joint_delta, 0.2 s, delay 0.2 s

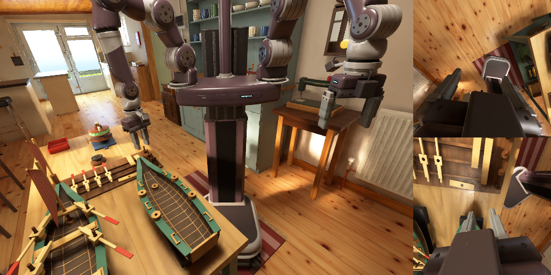R joints 47 25 36 124 -6 -4 81, 221 -358 162, 0 1 -100, -85 53 1, 34. L joints 16 18 17 108 0 37 -16, 405 287 309, 0 0 -100, 0 -100 0, 94. Torso joints 818. Base. Camera 872 -42 519, -89 -7 -46, -4 100 -6

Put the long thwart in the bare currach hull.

R662618558397570421441500 L500501500499499500501500
